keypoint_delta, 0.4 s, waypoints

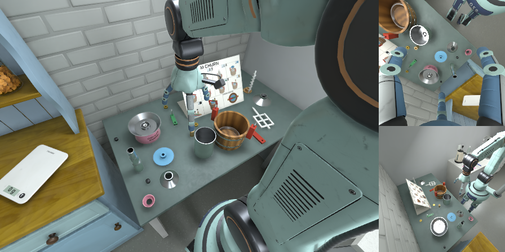R -6 371 389, 0 100 0, -79 0 -62, 142, tips 0 -82 147, 71 41 147, -71 41 147. Base. Camera 803, 0 77 64, 100 0 0

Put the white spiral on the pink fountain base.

R500500501501500500501500500 B525430511
